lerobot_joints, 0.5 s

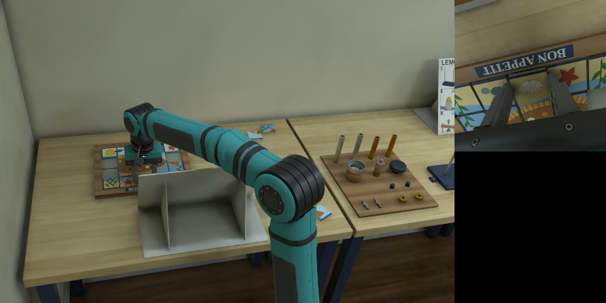R joints -41 9 97 0 74 31, 579 446 33, 0 0 -100, -17 99 0, 50. Base. Camera -539 313 1010, 79 -9 -61, -6 -100 7
{"j1.pos": -40.8, "j2.pos": 9.3, "j3.pos": 96.8, "j4.pos": -0.2, "j5.pos": 73.6, "j6.pos": 30.9, "grip.pos": 45, "forward.pos": 0.0, "left.pos": 0.0, "turn_left.pos": 0.0}

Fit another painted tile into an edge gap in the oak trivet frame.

{"j1.pos": -40.7, "j2.pos": 9.3, "j3.pos": 97.1, "j4.pos": -0.2, "j5.pos": 73.4, "j6.pos": 30.8, "grip.pos": 55, "forward.pos": 0.0, "left.pos": -0.1, "turn_left.pos": 0.0}
